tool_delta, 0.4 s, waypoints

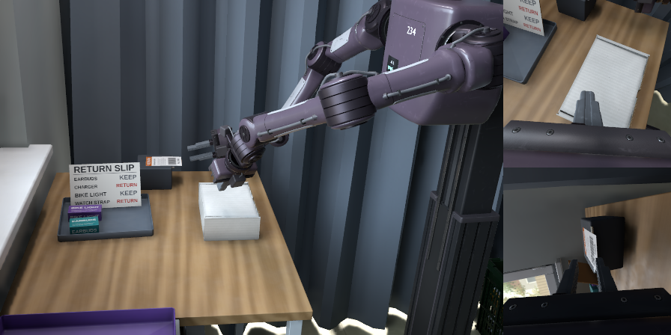R -155 690 1730, -96 23 -15, 23 97 3, 26. L -44 644 1393, -30 77 56, 88 0 47, 0. Base. Camera 792, 2 39 92, 100 -6 0

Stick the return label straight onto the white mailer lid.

R499512532506501500500 L500500500500500500501 B500500500
